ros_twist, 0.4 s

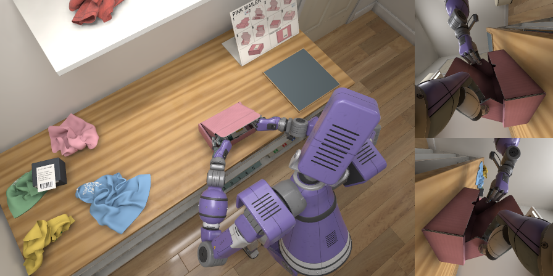R 468 -103 940, 92 5 -39, 3 98 20, 0, tips 14 39 122, 17 52 123, 7 45 63, -10 44 56. L 467 102 939, 92 -4 -39, -4 98 -19, 0, tips 14 -41 122, 17 -53 123, 6 -45 63, -10 -43 56. Base. Camera 28 446 2212, 33 -23 -92, -53 -85 2

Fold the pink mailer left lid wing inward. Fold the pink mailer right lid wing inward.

right_twist: {linear: {x: -0.014, y: -0.003, z: -0.045}, angular: {x: -0.07, y: -0.37, z: 0.02}}
right_gripper: {position: 0.000}
right_thumb: {thumb_x: 0.001, thumb_y: 0.011, thumb_z: -0.002}
right_index: {index_x: 0.003, index_y: -0.009, index_z: -0.002}
right_middle: {middle_x: 0.000, middle_y: 0.000, middle_z: 0.000}
right_ring: {ring_x: 0.000, ring_y: 0.000, ring_z: 0.000}
left_twist: {linear: {x: -0.014, y: 0.003, z: -0.042}, angular: {x: 0.05, y: -0.35, z: -0.03}}
left_gripper: {position: 0.000}
left_thumb: {thumb_x: 0.000, thumb_y: 0.000, thumb_z: 0.000}
left_index: {index_x: 0.000, index_y: 0.000, index_z: 0.000}
left_middle: {middle_x: 0.000, middle_y: 0.000, middle_z: 0.000}
left_ring: {ring_x: 0.000, ring_y: 0.000, ring_z: 0.000}
cmd_vel: {linear: {x: 0.000, y: 0.000}, angular: {z: 0.000}}
